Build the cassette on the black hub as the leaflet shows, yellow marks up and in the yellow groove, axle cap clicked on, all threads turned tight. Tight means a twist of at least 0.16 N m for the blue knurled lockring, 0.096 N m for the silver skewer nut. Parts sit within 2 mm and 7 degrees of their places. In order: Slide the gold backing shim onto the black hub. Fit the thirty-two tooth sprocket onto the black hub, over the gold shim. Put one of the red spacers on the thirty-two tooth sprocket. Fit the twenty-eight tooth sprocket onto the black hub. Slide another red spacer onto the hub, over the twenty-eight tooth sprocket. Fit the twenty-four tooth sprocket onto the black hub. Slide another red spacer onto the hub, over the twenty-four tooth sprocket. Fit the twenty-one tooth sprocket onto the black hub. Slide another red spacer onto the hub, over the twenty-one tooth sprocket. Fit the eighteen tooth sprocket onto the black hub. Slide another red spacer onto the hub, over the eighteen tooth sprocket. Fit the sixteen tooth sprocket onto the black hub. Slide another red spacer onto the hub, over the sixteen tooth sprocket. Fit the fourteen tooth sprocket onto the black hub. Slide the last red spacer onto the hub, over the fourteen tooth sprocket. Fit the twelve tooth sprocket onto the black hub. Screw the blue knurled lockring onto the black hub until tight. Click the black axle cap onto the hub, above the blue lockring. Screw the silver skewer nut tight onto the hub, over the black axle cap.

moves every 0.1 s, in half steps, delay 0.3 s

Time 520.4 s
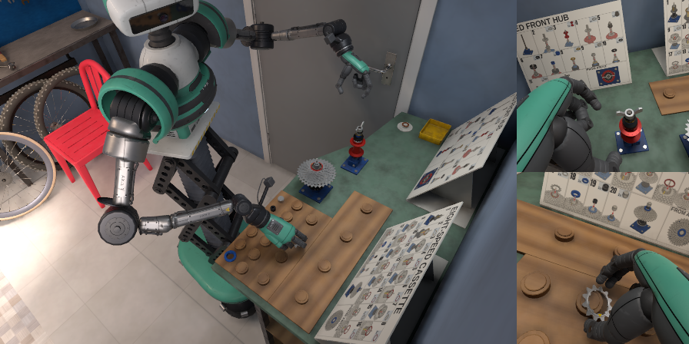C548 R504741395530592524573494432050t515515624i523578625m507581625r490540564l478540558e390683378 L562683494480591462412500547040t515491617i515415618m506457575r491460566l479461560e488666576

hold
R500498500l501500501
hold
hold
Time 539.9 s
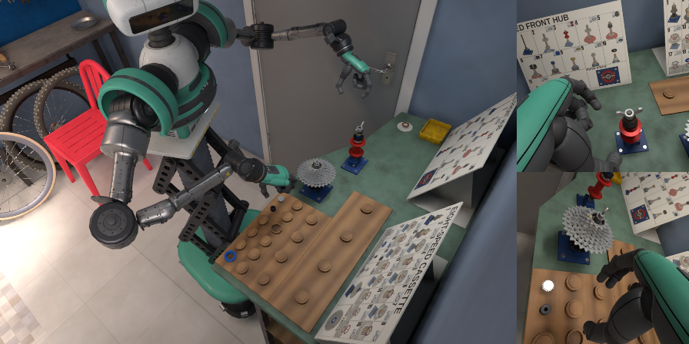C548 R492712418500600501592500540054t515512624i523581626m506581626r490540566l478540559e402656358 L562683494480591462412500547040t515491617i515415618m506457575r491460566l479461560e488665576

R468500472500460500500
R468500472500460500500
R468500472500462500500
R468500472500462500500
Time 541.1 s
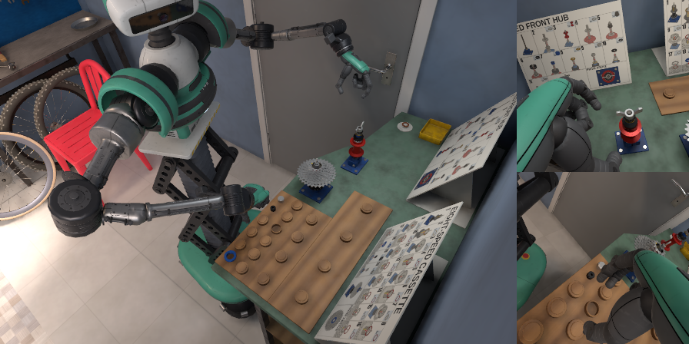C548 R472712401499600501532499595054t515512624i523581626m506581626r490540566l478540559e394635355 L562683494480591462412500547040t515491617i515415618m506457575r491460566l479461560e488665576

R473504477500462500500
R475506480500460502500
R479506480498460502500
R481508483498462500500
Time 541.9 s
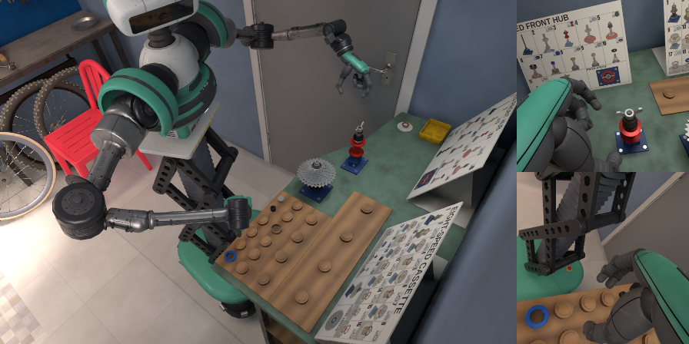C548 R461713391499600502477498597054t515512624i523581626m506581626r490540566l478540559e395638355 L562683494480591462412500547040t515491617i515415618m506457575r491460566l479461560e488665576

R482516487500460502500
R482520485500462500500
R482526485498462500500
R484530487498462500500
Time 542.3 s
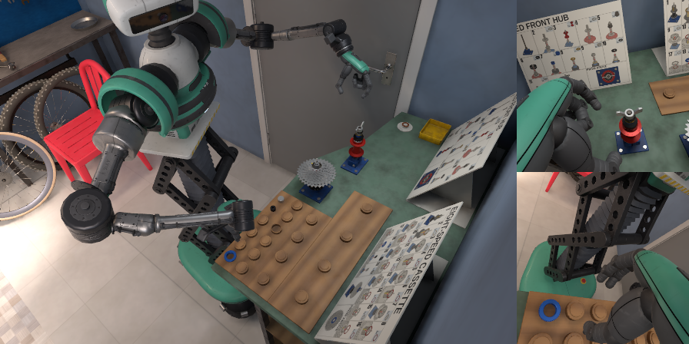C548 R458715388499600502451498587054t515512624i523581626m506581626r490540566l478540559e397643355 L562683494480591462412500547040t515491617i515415618m506457575r491460566l479461560e488665576

R486528489500464500500
R491518494500476500500
hold
hold
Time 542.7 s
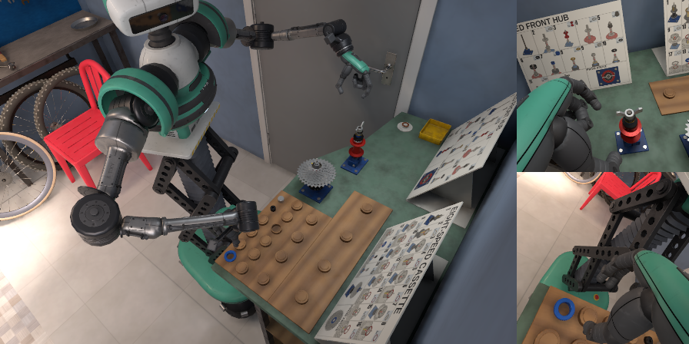C548 R454720385499600501431498572054t515512624i523581626m506581626r490540566l478540559e399648356 L562683494480591462412500547040t515491617i515415618m506457575r491460566l479461560e488665576

hold
R496514497500486500500
R495528495500470500500
R495538495500462500500
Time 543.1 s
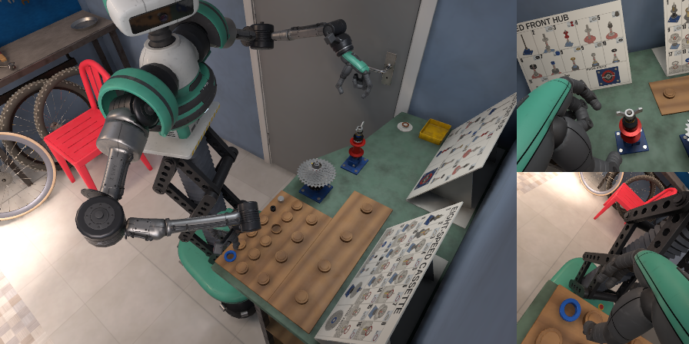C548 R453723384499600501422498562054t515512624i523581626m506581626r490540566l478540559e400650356 L562683494480591462412500547040t515491617i515415618m506457575r491460566l479461560e488665576

R496538497500462500500
R496536499500462500500
R498534500498464500500
R500528500498472500500
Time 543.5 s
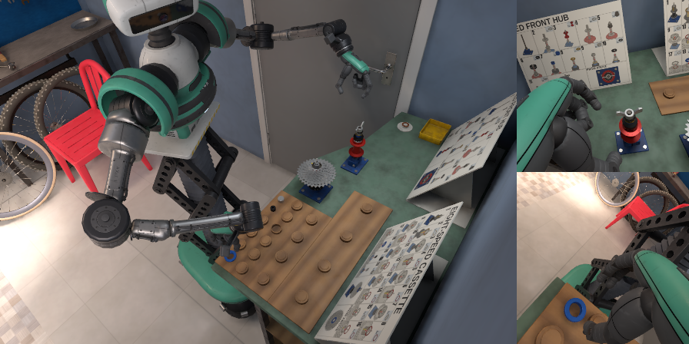C548 R452728384498600501412498548054t515512624i523581626m506581626r490540566l478540559e402654357 L562683494480591462412500547040t515491617i515415618m506457575r491460566l479461560e488665576

R500518500500482500500
R500508500
R498502500500498500500
hold
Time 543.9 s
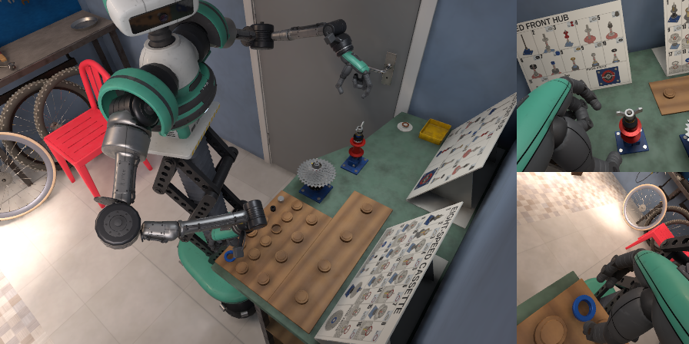C548 R452735383498600501403498525054t515512624i523581626m506581626r490540566l478540559e404660359 L562683494480591462412500547040t515491617i515415618m506457575r491460566l479461560e488665576

R500500500
R500502500
R500514498498500498500
R501526496
R503530496
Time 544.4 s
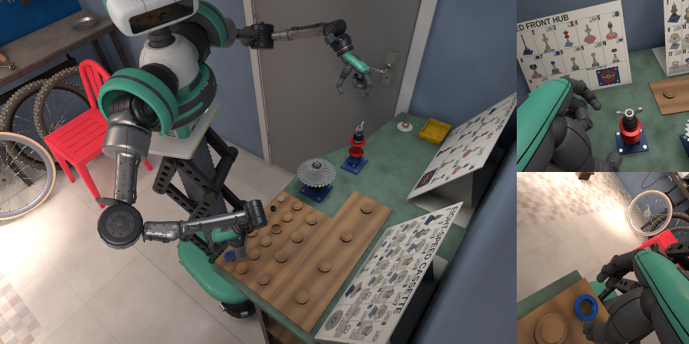C548 R452736383498600501402498522054t515512624i523581626m506581626r490540566l478540559e405661360 L562683494480591462412500547040t515491617i515415618m506457575r491460566l479461560e488665576

R502526498500498498500
R502520498
R500512500500500498500
R500510500
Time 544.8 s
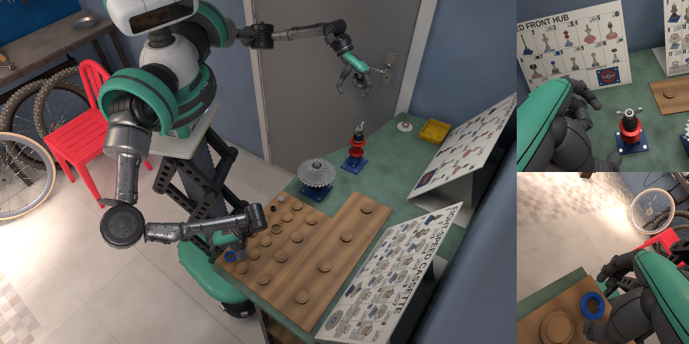C548 R452740383499600500402499522054t515512624i523581626m506581626r490540566l478540559e405662360 L562683494480591462412500547040t515491617i515415618m506457575r491460566l479461560e488665576

R500508500
R500506500
hold
Ri500500499
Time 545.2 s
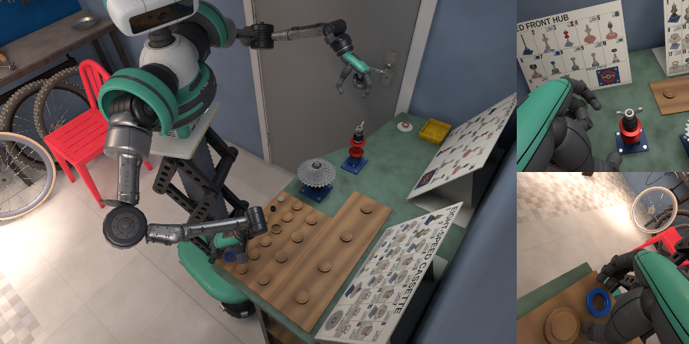C548 R452744382500600500402500521054t515512624i523581626m506581626r490540566l478540559e406664361 L562683494480591462412500547040t515491617i515415618m506457575r491460566l479461560e488665576

Rm501500500
Rt500503500i500497500m501497500
R500500500t500509500i500492500m500491500
Rt500512500i500488500m500488500
Rt500507500i500493500m500492500
R500500500t500506499i500498500m500499499r500500499
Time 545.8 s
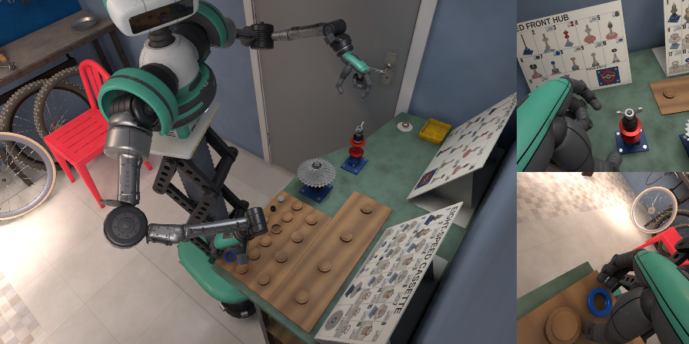C548 R452744383500600500402499521054t515512624i523581625m506581625r490540566l478540559e406664361 L562683494480591462412500547040t515491617i515415618m506457575r491460566l479461560e488665576

Rt501512498i500497499m500497498r500500497l501500498
Rt501515497i500494499m500495498
Rt501512498m500493499r500500497l501501497
R500498500i499493499m500492499r500500497
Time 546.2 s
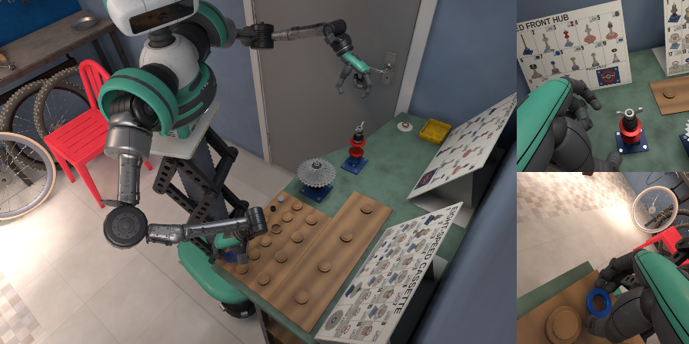C548 R452744382500600500402500521036t515520625i523571625m506571625r490540566l478540559e406664361 L562683494480591462412500547040t515491617i515415618m506457575r491460566l479461560e488665576

Rt501512497l500500498
Rt500511498r500500497l500500498
R500496500t500509498i499496499m500494498l500500498
R500490500r500500497l500501498
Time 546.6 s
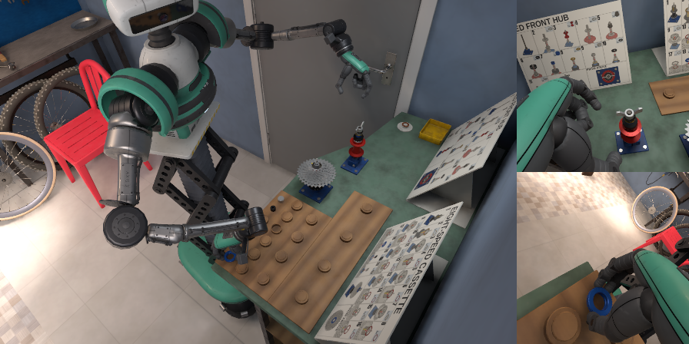C548 R452744383500600500402500521032t515523624i524570625m507572625r491540562l479540556e406664361 L562683494480591462412500547040t515491617i515415618m506457575r491460566l479461560e488665576

R500486500l500501498
R500486500r499501498l500501498
R500488500
hold
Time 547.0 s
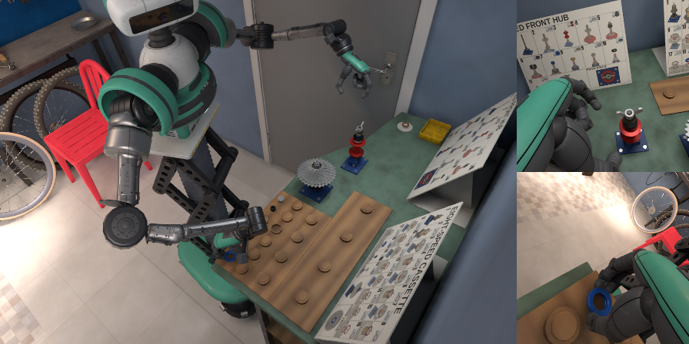C548 R452743383500600500402500521033t515523624i523569625m507571625r491540559l479541554e405664361 L562683494480591462412500547040t515491617i515415618m506457575r491460566l479461560e488665576

Rm499495499r500501499l500500499
hold
hold
R504490499r500502499
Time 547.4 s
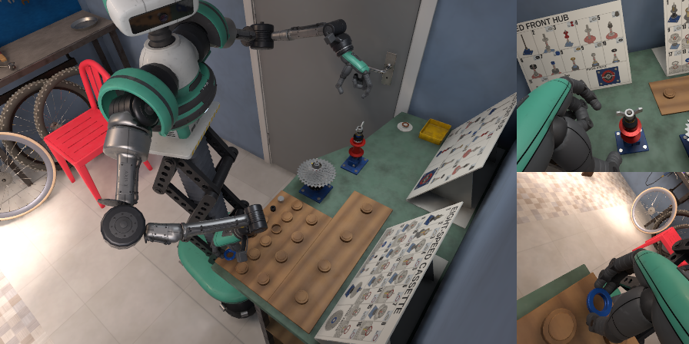C548 R452741383500600500402500521033t515522624i523569625m507571625r490541557l478542552e405662360 L562683494480591462412500547040t515491617i515415618m506457575r491460566l479461560e488665576

R513480496
R523480496
R533486499
R548488504500502500500e537518508
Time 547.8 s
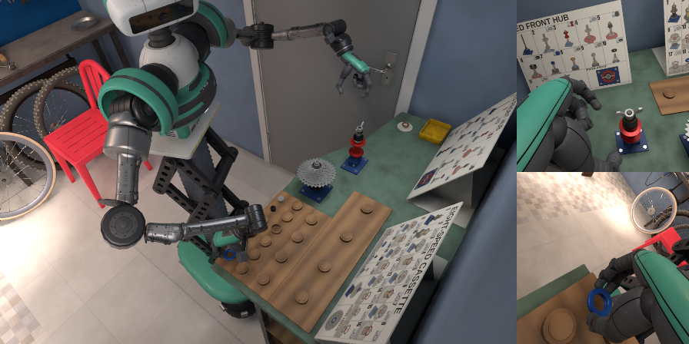C548 R452741383500600500402500521033t515523624i523569625m506571625r490541557l478542551e405662360 L562683494480591462412500547040t515491617i515415618m506457575r491460566l479461560e488665576

R566488505e555516511
R576486509498504500500e567510511
R577480515e571502512
R573474524500504500500e571494512
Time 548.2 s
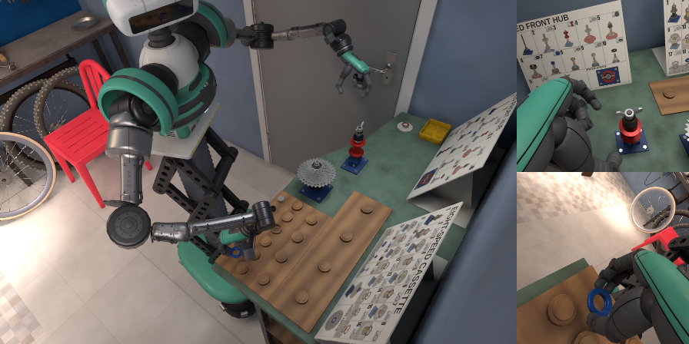C548 R459737382500600501402500522033t515523624i523569625m506571625r490543556l478542551e410664361 L562683494480591462412500547040t515491617i515415618m506457575r491460566l479461560e488666576

R569466536e569486512
R563456547500504500500e569476510
R557450558500504500500e567468509
R555444562500504500500e567462511
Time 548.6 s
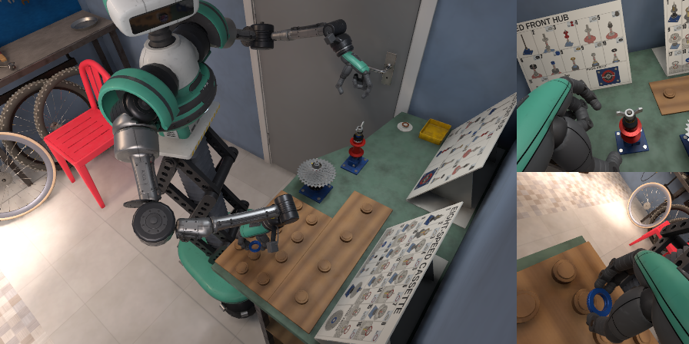C548 R475733385499600500403499524033t515523624i523569625m506571625r490543556l478542551e424665364 L562683494480591462412500547040t515491617i515415618m506457575r491460566l479461560e488665576

R554444564500504500500e568456516
R554446564500504500500e566452519
R554446564500506500500e564458527
R552446564e561464533
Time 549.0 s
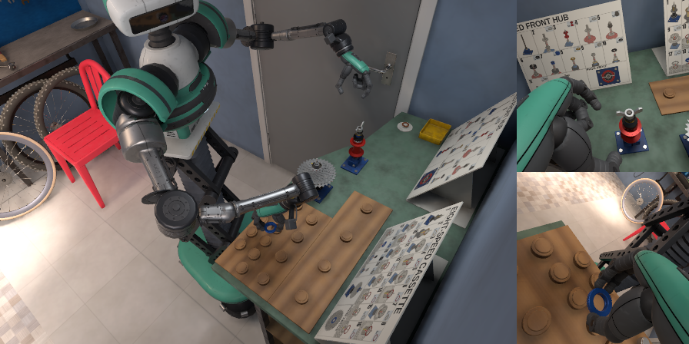C548 R487724396499600500404499527033t515523624i523569625m506571625r490543556l478542551e438659366 L562683494480591462412500547040t515491617i515415618m506457575r491460566l479461560e488666576

R552446565502504500500e562470539
R554450566500504500500e557476544
R555456568500506500500e558474550
R555464572e557470556
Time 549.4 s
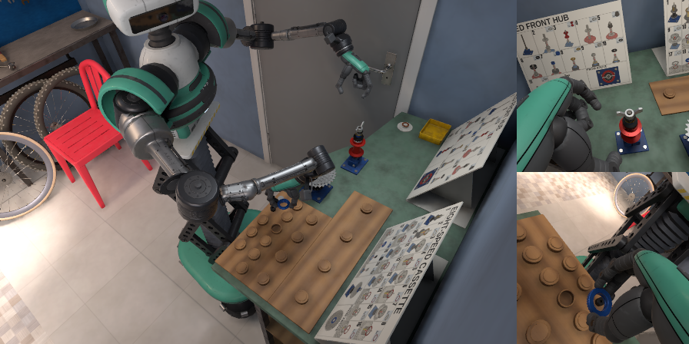C548 R498713409499600500405499530033t515523624i523569625m506571625r490543556l478542551e452650371 L562683494480591462412500547040t515491617i515415618m506457575r491460566l479461560e488665576

R555472572e554478564
R554478574500502498500t499510498m501494498e551490571
R552482576500504498500e548494577
R549488573t500511498i500495499m500493498e541496580
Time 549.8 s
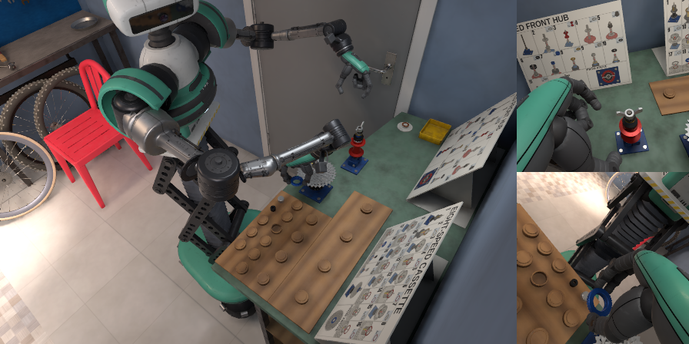C548 R510703423498600500406498533033t515523624i523569625m506571625r490543556l478542551e464645382 L562683494480591462412500547040t515491617i515415618m506457575r491460566l479461560e488666576

R544494564t501513497e535496579
R534510548500502498500i500494499m500492497
R523526532
R511540516
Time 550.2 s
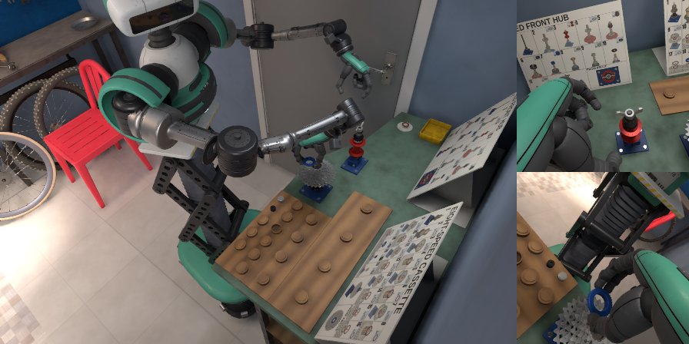C548 R520700437498600500406498535033t514523624i523569625m507571625r490543556l478542551e474643398 L562683494480591462412500547040t515491617i515415618m506457575r491460566l479461560e488666576

R505544505t501511498i499496499m500493498
R500542500t501509499i499497500m499495499
R500534500
R500520500
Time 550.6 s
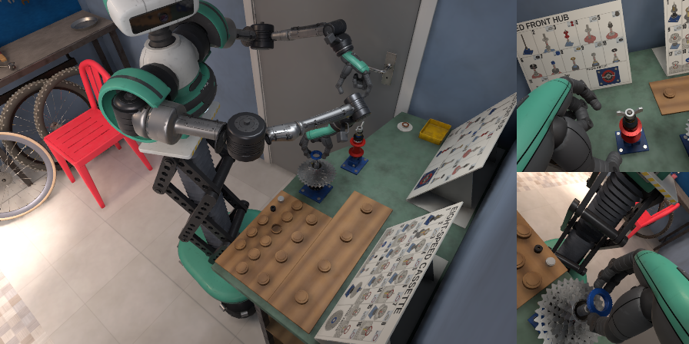C548 R527704446498600500407498536032t514523624i524568625m507571625r490543556l478542551e478645409 L562683494480591462412500547040t515491617i515415618m506457575r491460566l479461560e488666576

Rm500494498
hold
hold
R500502498
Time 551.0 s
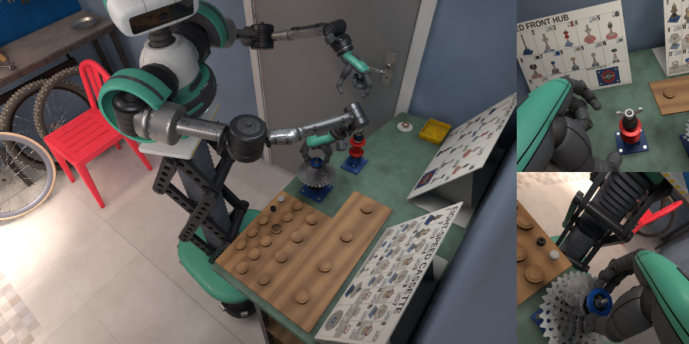C548 R527711446499600500407499536033t514523624i524569626m506571625r490543556l478542551e478648411 L562683494480591462412500547040t515491617i515415618m506457575r491460566l479461560e488666576

R500504498500500502500
R500506500
R500508500
R500510500
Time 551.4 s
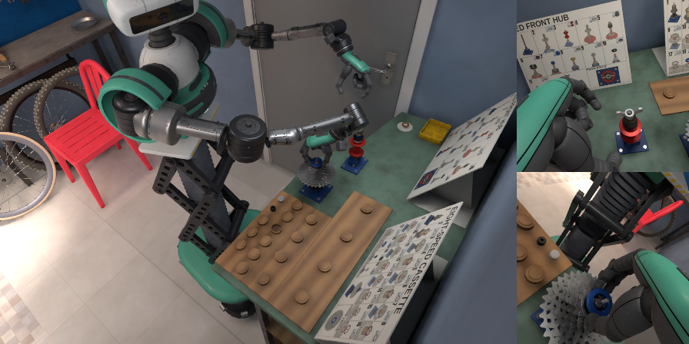C548 R527711446499600500407499536033t514522624i524569626m506571625r490543556l478542551e478648411 L562683494480591462412500547040t515491617i515415618m506457575r491460566l479461560e488666576

R500508500t502510498i499496499
hold
hold
R500500500500510500500
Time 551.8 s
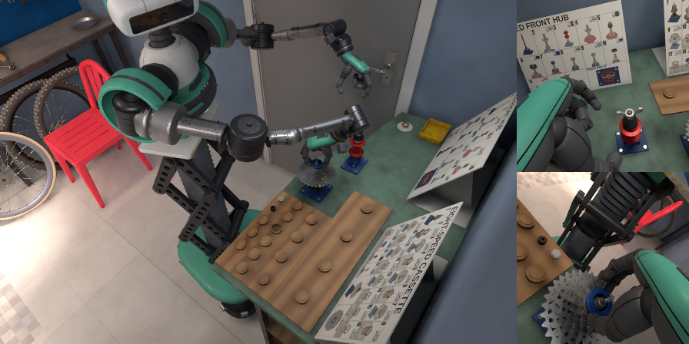C548 R527713446498600500407498536033t514522624i524569626m506571625r490543556l478542551e478649413 L562683494480591462412500547040t515491617i515415618m506457575r491460566l479461560e488666576

R500500500500524500500
R498500500502544498500
R498500500502564498500e478508427
R498500500502586500500t501511498
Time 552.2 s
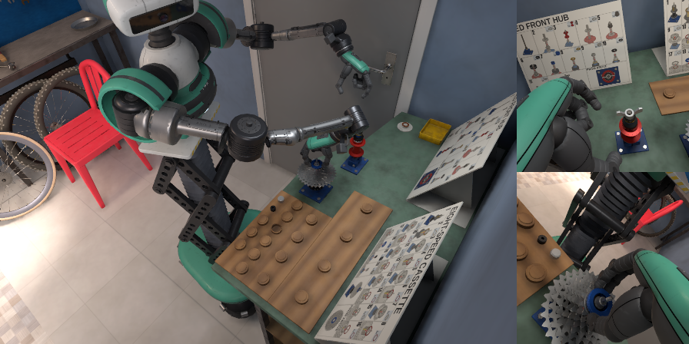C548 R527714446498600500407498538032t515523624i523569626m506571625r490543556l478542551e478649413 L562683494480591462412500547040t515491617i515415618m506457575r491460566l479461560e488666576

R500500500500602500500t501512497i500495498m500493498e448510396
R500500502502612498500t502514497i499494498m500492498
R500500502502614498500i499493498e430502397
R500498500502612498500
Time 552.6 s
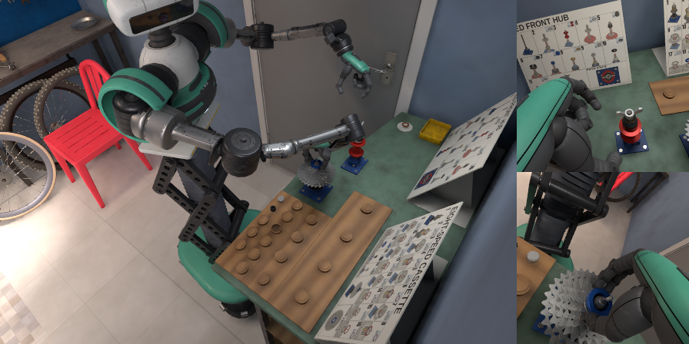C548 R527714447499600501431498573032t515523624i523569626m506571625r490543556l478542551e473651399 L562683494480591462412500547040t515491617i515415618m506457575r491460566l479461560e488666576

R500498500502608498500
R502498500502598498500
R502498500502586498500
R500500500502580498500
